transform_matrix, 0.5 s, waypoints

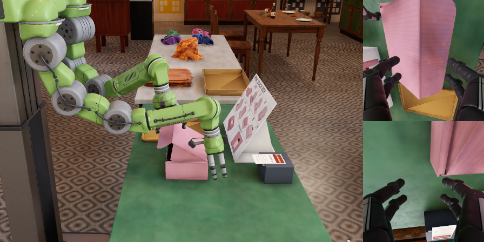R 655 -145 64, 21 7 -98, 2 100 7, 70, tips 18 -43 147, 18 43 146, -18 43 147, -18 -43 146. L 471 17 164, 21 0 -98, -98 2 -21, 90, tips 18 53 147, 18 -53 147, -18 -53 147, -18 53 146. Base. Camera 513 -1434 797, 0 92 -39, 100 0 1
right matrix: -0.977 0.019 0.212 0.655 0.033 0.997 0.065 -0.145 -0.210 0.071 -0.975 0.064; gripper: 0.070; thumb: 0.018 -0.043 0.147; index: 0.018 0.043 0.146; middle: -0.018 0.043 0.147; ring: -0.018 -0.043 0.146
left matrix: -0.022 -0.978 0.209 0.471 -1.000 0.022 -0.005 0.017 0.000 -0.209 -0.978 0.164; gripper: 0.090; thumb: 0.018 0.053 0.147; index: 0.018 -0.053 0.147; middle: -0.018 -0.053 0.147; ring: -0.018 0.053 0.146
base: 0.000 0.000 0.000

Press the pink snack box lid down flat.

right matrix: -0.977 0.019 0.211 0.644 0.033 0.997 0.065 -0.140 -0.209 0.071 -0.975 0.057; thumb: 0.018 -0.042 0.147; index: 0.018 0.043 0.147
left matrix: -0.022 -0.978 0.209 0.486 -1.000 0.022 -0.004 0.016 -0.001 -0.209 -0.978 0.137; ring: -0.018 0.052 0.146
